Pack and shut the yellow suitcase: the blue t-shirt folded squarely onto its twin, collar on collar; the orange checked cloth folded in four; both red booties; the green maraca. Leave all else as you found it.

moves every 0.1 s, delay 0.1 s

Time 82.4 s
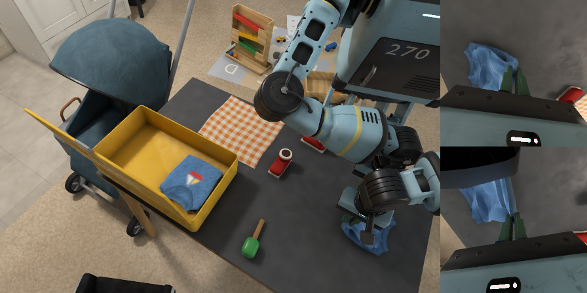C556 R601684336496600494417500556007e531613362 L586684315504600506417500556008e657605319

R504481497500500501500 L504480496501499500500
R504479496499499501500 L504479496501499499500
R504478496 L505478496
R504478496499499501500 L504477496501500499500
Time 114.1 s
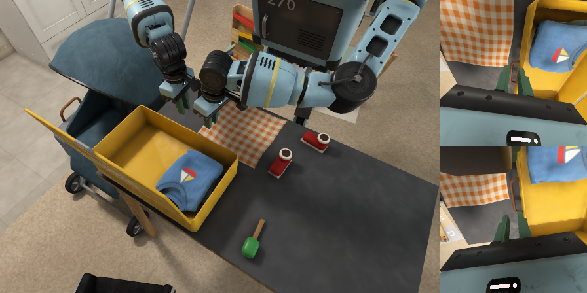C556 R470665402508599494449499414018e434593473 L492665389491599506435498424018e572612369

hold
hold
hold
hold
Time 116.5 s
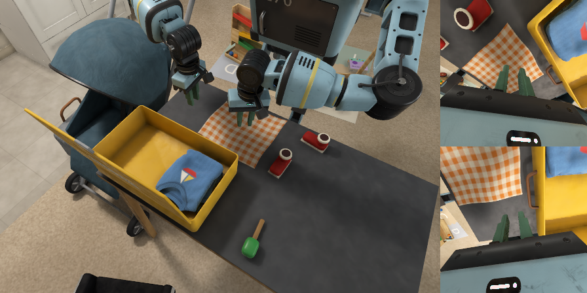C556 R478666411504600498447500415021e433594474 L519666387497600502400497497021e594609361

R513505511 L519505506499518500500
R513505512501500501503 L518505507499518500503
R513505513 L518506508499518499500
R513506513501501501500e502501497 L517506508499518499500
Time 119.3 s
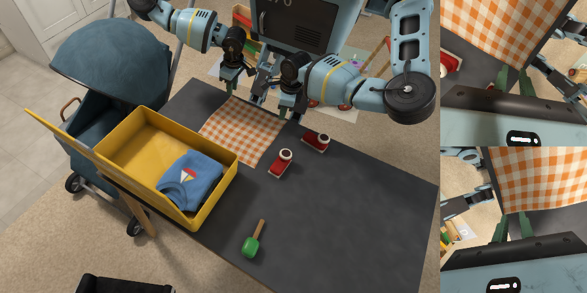C556 R511689445500600500446500416024e441615470 L556689415499600500532500595024e605612359

R502511502 L502510503500511499500
R502511502 L502511503500509500500
R501511501 L501511502500508500500
R501510501 L501510501500507500500
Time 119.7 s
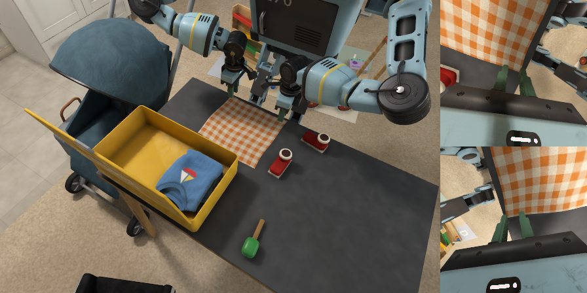C556 R513693446500600500446500416024e443618471 L557693417500600500548500588024e603614360

R501506501 L500506501
R500502500
L500500500500500500500
hold
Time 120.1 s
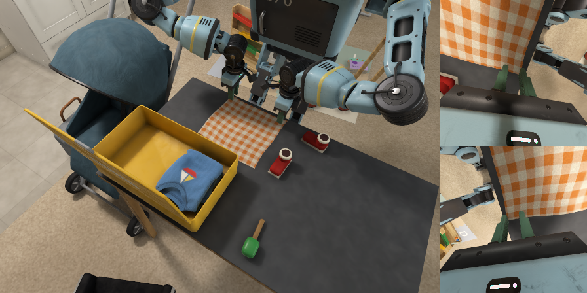C556 R513696446500600500446500416024e443619471 L557696417500600500554500584024e602614361

hold
R500502500 L501502499
R499505500 L501505499
R499507500 L501507499
R499507500 L501507499e499500500
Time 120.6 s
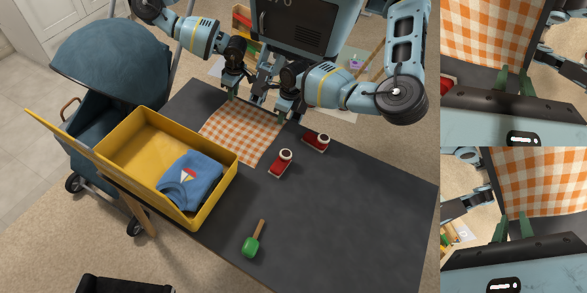C556 R513698446500600500446500416024e443620471 L557698417500600500554500584024e603615361

R499508501 L501507499
R499508501 L500507499
R499507500 L501507500
R500505500 L501505499
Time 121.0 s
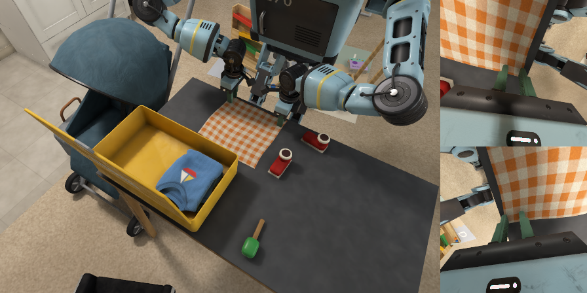C556 R512701447500600500446500416024e444621472 L558701416500600500554500584024e603616361

R500503500 L501503500
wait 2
L500503499
R499503499500500500495 L500503499500500500495
R499503498 L500503498
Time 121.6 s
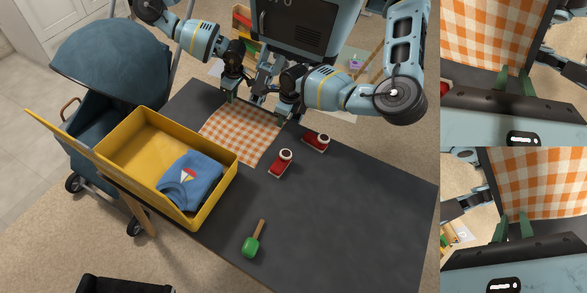C556 R512701447500600500446500416024e444621472 L558701416500600500554500584024e603616361

R499503498500500500490 L499503498500500500496
R499503498 L499503497
R498503499500500500497 L499503497500500500495
R498503498 L499503497
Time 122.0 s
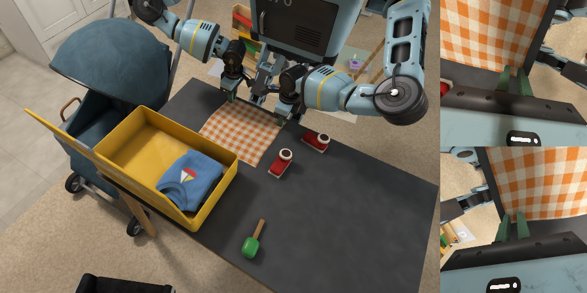C556 R512701446500600500446500416015e444621472 L558701416500600500554500584016e603616361

R498503497500500500494 L499503496499500500494
R498503497500500500494 L499503496499500500494
hold
R498503499500501500495
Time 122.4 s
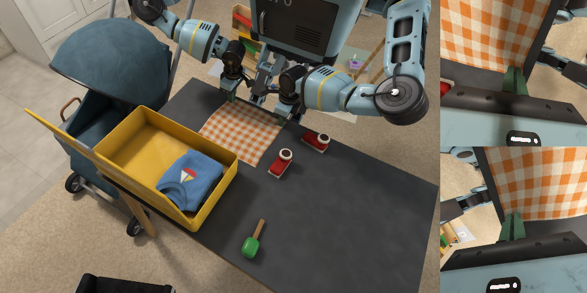C556 R512701446500600500446500416004e444621472 L557701416500600500554500584003e603616361

hold
hold
L500503498500500500495
hold
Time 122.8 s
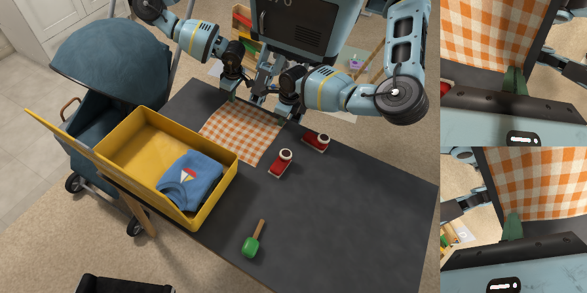C556 R511701445500600500446500416000e444621472 L557701416500600500554500584003e603616361

hold
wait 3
R499500500 L500500498
R499497500e499496496 L500497498
R499494499e499494496 L499494499
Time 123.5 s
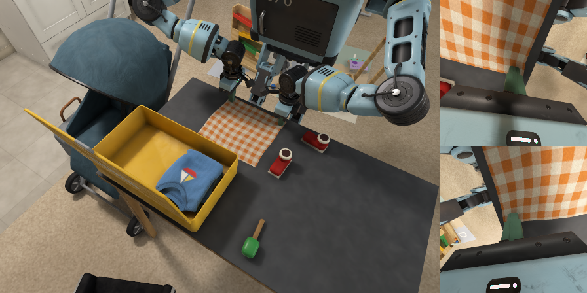C556 R511701445500600500446500416000e444621472 L557701415500600500554500584000e603615361

R500492498500500500540 L498492500500500500540
R500494497 L497494499
R499497496 L497497498
L498499497
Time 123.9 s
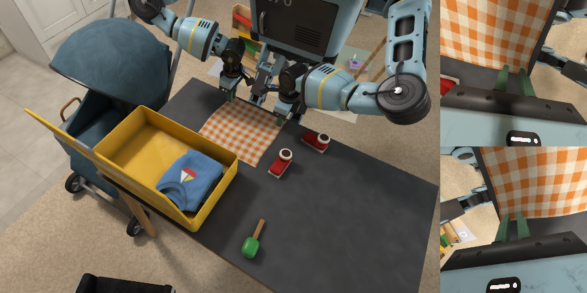C556 R511698445500600500446500416022e443619471 L556698415500600500554500584029e603614360

R499500498 L499500498
hold
hold
R500500500
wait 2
R500503501 L500502500
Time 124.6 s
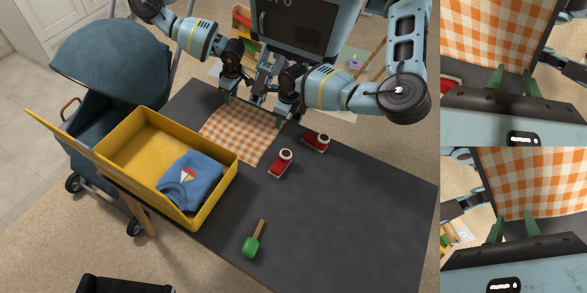C556 R511698444500600500446500416040e443618471 L556698414500600500554500584040e603613360

R501505501 L501505501
R502507501 L501507502
R502507501 L501507502
R501507501 L501507501
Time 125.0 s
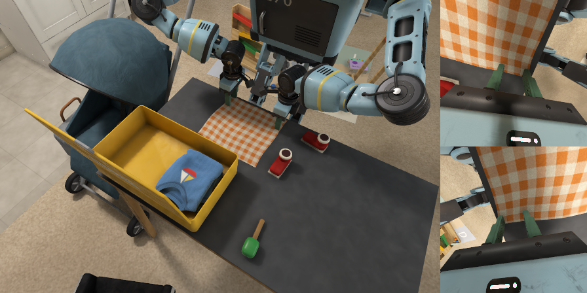C556 R511700444500600500446500416040e444619471 L556700414500600500554500584040e603615360

R501505501 L501506500
R501504501 L501504500
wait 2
R500504501500500500495 L501504500500500500495
hold
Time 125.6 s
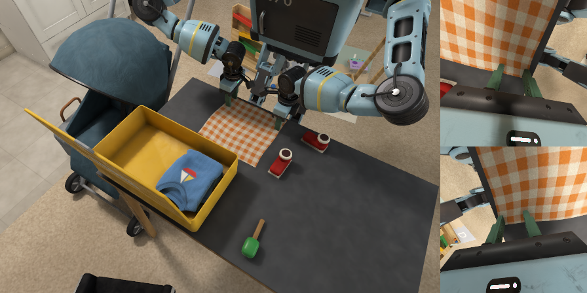C556 R511701444500600500446500416040e444620471 L556701415500600500554500584040e603615361

R500504500 L501504499
hold
R499504499500500500497 L500504498499500500497
hold
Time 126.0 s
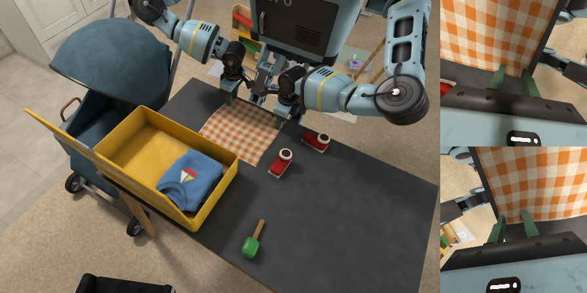C556 R511701444500600500446500416035e444620471 L556701415500600501554500584035e603616361

hold
hold
R499504499500500500497 L500504498500499500497
R499504499500500500497
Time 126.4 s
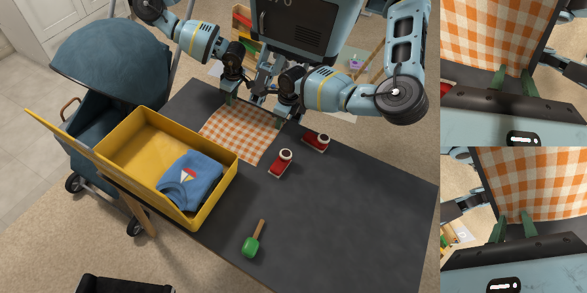C556 R511701444500600500446500416030e444620471 L556701415500600500554500584030e603616361

L500504497
hold
R499504499500500500496 L500504497499500500496
hold
R499504499 L500504498
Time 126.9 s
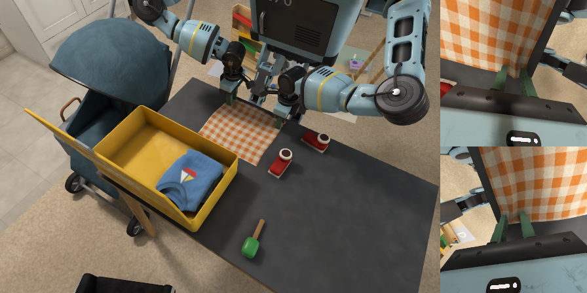C556 R511701444500600500446500416026e444620471 L556701415499600500554500584026e603615361

hold
R498504499500500500497 L500504497500500500496
hold
R499504499
hold
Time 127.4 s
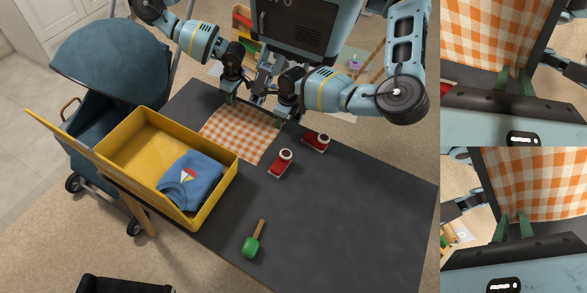C556 R511701444500600500446500416024e444620471 L556701414500600501554500584023e603615361

R498504499500500500496 L499504497499500500497
hold
hold
R499504499
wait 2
R498504499500500500496 L500504497500500500496
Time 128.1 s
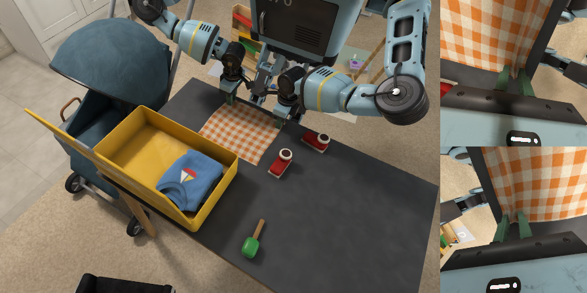C556 R511701443500600500446500416020e444620471 L556701414500600500554500584020e603615361

L499504497
L499504497499499500496
hold
R498504499500500500496 L500504498500500500496
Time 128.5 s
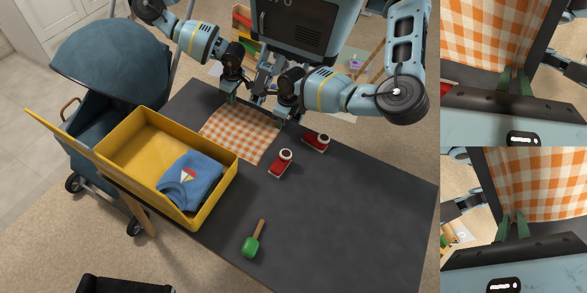C556 R511701443500600500446500416016e444620471 L556701414500600500554500584016e603615361

L499504498
R498504499
L500504498
R498504498500501500494 L499504497499500500494
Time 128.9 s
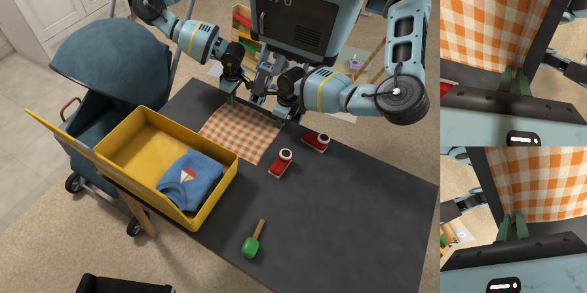C556 R511701443500600500446500416012e444620471 L556701414500600501554500584012e603615361

R498504497500501500494 L499504496499500500494
R498504498
L499504497
hold
hold
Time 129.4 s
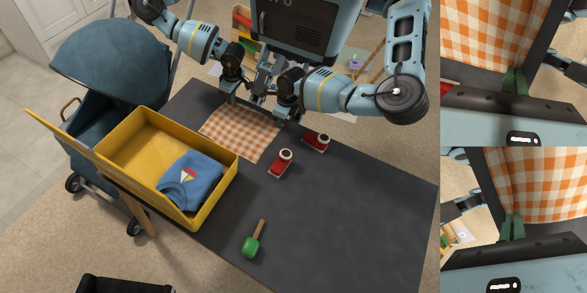C556 R511701443500600500446500416004e444620471 L555701413500600500554500584004e603615361

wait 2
R497496497501500500500 L498496496502500499500
R495489496502500499500 L497489495503500498500
R495486495503500498495 L496486494504500498500e499485495
R496487495503500498500 L496486495504500498500
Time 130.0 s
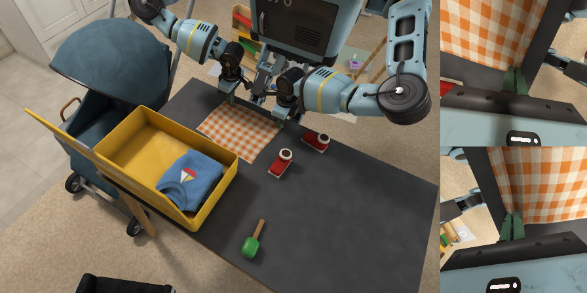C556 R510699442501600502446502416003e443618471 L555699412501600502554497584003e603613360

R496487494503500498500 L495487493504499498500
R495488493503500498500 L495488492504500497500
R494489491503500498500 L494488491504500497500
R493491491503500498500 L493489490504500497500
